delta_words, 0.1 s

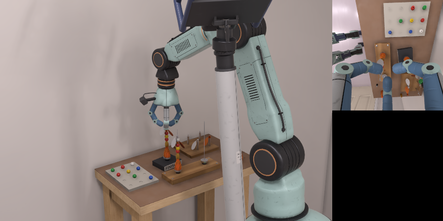R -18 734 1728, -3 100 0, -3 0 100, 21, tips 0 -19 132, 16 9 133, -16 9 132. Base. Camera 937, -1 36 93, 100 2 0

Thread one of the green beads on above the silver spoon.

R left 43 down 36 near 1 ccw 1 close 1i500500499m500500499
